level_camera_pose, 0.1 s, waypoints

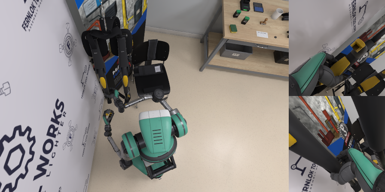R -217 1404 556, -86 39 33, 40 13 91, 39, tips 15 20 124, 21 72 125, 4 75 125, -13 73 121, -27 69 109. L -214 1722 471, 52 2 85, 85 8 -52, 30, tips 15 -25 124, 21 -69 125, 5 -70 125, -13 -69 122, -28 -67 109. Base. Camera 2409, 7 93 35, 100 -7 0
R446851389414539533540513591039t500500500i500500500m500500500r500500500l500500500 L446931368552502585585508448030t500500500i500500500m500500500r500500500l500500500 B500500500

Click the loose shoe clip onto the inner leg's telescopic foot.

R446851389414539532540514590024t504538486i499480494m500485496r501495499 L446930368552502585585508448015t501463484i500521493m500513496r501506498 B499500500
